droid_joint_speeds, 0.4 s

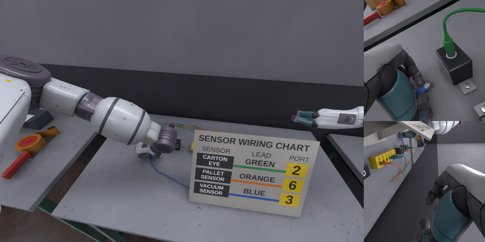R joints -35 124 23 96 28 42 0, 753 -311 254, 74 38 -55, -35 92 17, 15, tips 24 34 133, 26 83 136, 8 54 93. L joints 109 46 -127 117 -120 93 -3, 562 308 -1, 15 0 -99, 9 -100 1, 5, tips 24 -40 133, 26 -76 135, 8 -54 93. Torso joints 515. Base. Head 16 41. Camera 171 23 645, 72 21 -66, 28 -96 0

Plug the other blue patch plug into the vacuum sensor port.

[0.00, 0.00, 0.00, 0.00, 0.00, 0.00, 0.00, 0.87, 0.000, 0.000, 0.000, 0.000, 0.000, 0.000, 0.000, 0.000, 0.000, -0.16, 0.04, -0.15, 0.25, -0.95, 0.13, 0.71, 0.93, 0.000, 0.003, -0.001, 0.000, 0.000, 0.000, 0.000, 0.000, 0.000, 0.000, 0.000, 0.000, 0.000, 0.00, 0.00]
